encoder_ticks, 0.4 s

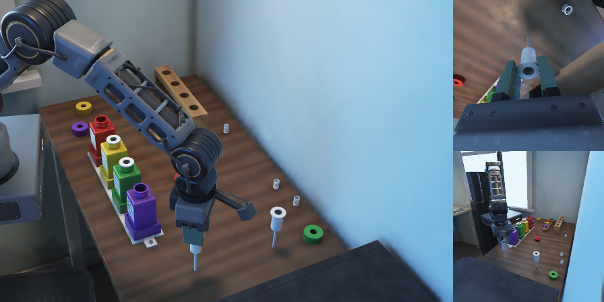R joints 35 39 87 0 54 -10, 486 -298 895, 1 0 -100, -43 -90 0, 30. Torso joints 458. Base. Camera 338 -1093 1728, 19 76 -62, 98 -21 5
2446,2486,3037,2049,2664,1938,30,458,0,0,2048

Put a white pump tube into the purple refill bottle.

2417,2330,3139,2049,2717,1966,26,458,0,0,2048
